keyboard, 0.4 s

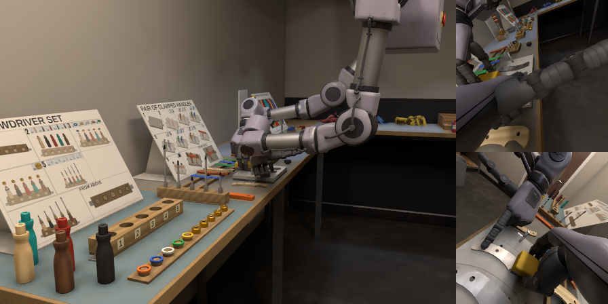R 66 301 1422, -1 100 0, -37 -1 -93, 33, tips 12 21 124, 22 69 125, 5 70 125, -12 43 56, -28 40 51. L 151 340 1293, 26 96 -9, 1 -10 -100, 79, tips 122 -1 32, 31 -148 91, 5 -42 62, -11 -38 59, -27 -36 55. Base. Camera 1196, 0 18 98, 100 0 0

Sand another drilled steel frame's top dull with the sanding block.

R> a4 w2 x15 L> x15 index 0 1 1
